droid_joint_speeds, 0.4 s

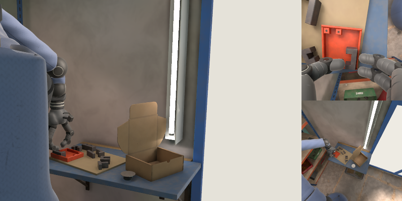R joints 123 -8 126 115 48 17 56, 627 -543 54, -1 -2 -100, -35 94 -1, 27, tips 0 -26 158, 15 24 160, -15 24 160. Torso joints 521. Base. Camera -735 -10 516, 79 -59 -17, -60 -80 3

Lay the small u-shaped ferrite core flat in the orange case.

[-0.07, 0.28, -0.13, -0.40, 0.10, 0.18, -0.57, 0.82, 0.000, 0.000, 0.000, 0.000, 0.000, 0.000, 0.000, 0.000, 0.000, 0.002, 0.000, 0.000, 0.000]
